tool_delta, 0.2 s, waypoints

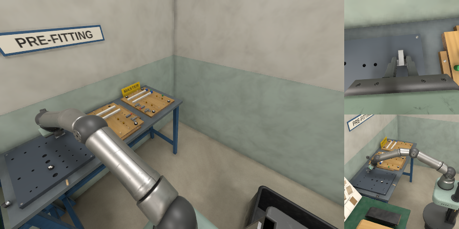R -686 586 537, -45 82 36, 63 0 78, 23. Base. Camera 609, 0 63 77, 100 0 0

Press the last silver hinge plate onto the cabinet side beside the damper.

R499500502 B500500500
